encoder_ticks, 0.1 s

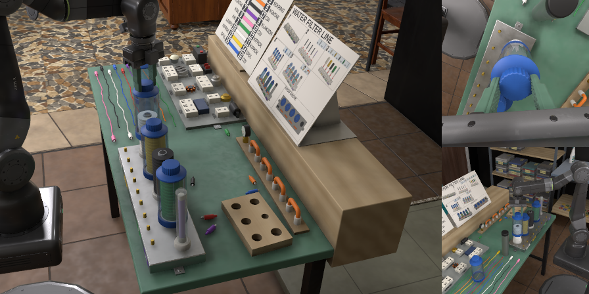R joints -33 16 83 0 81 -91, 446 176 271, -1 0 -100, 82 57 0, 42. Torso joints 395. Base. Camera 330 -1165 957, 21 80 -56, 97 -23 2
1670,2233,2992,2051,2969,1009,42,395,0,0,2048

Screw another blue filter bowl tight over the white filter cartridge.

1670,2247,3029,2051,2918,1009,32,395,0,0,2048
